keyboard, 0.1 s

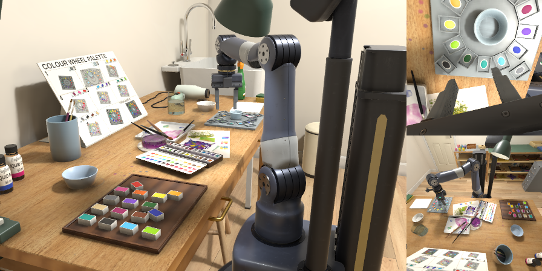R 85 322 1312, 0 100 -1, 100 0 4, 55. Base. Camera 402, 0 32 95, 100 1 0

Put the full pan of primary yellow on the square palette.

> a14 s20 q2
